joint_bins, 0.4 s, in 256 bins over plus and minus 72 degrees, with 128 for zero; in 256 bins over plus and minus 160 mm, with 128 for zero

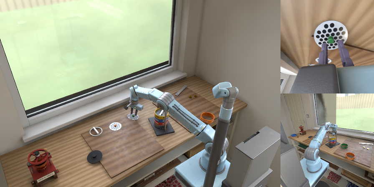R joints -18 62 -19 50 4 82 36, 737 166 44, 0 16 -99, -87 -49 -8, 26. Torso joints 464. Base. Camera -531 966 1241, 68 -47 -56, -57 -82 -1

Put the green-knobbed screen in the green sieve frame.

129 130 130 129 131 125 128 0 128 128 128 128
